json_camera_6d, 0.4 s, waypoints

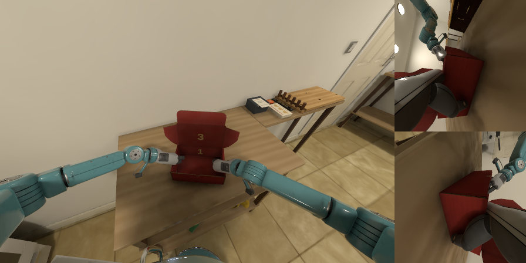R 119 155 652, 16 2 99, -99 -4 16, 6, tips 15 32 123, 21 53 125, 4 53 125. L -102 140 663, 22 19 96, -97 -2 23, 3, tips 15 -38 122, 19 -56 124, 4 -57 123. Base. Camera 583, 0 -72 -69
{"right": {"position": [0.119, 0.155, 0.652], "rotation": [-0.038, 0.999, -0.012, -0.986, -0.036, 0.162], "gripper": 0.006, "thumb": [0.015, 0.032, 0.123], "index": [0.021, 0.053, 0.125], "middle": [0.004, 0.053, 0.125]}, "left": {"position": [-0.102, 0.140, 0.663], "rotation": [-0.064, 0.982, -0.177, -0.973, -0.022, 0.228], "gripper": 0.003, "thumb": [0.015, -0.038, 0.122], "index": [0.019, -0.056, 0.124], "middle": [0.004, -0.057, 0.123]}, "base": [0.000, 0.000, 0.000]}

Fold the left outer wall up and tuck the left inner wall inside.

{"right": {"position": [0.119, 0.158, 0.657], "rotation": [-0.033, 0.999, 0.010, -0.984, -0.034, 0.177], "gripper": 0.000, "thumb": [0.016, 0.039, 0.122], "index": [0.021, 0.047, 0.122], "middle": [0.004, 0.052, 0.125]}, "left": {"position": [-0.100, 0.142, 0.662], "rotation": [-0.068, 0.995, -0.076, -0.993, -0.060, 0.099], "gripper": 0.000, "thumb": [0.017, -0.049, 0.120], "index": [0.020, -0.051, 0.122], "middle": [0.004, -0.051, 0.120]}, "base": [0.000, 0.000, 0.000]}
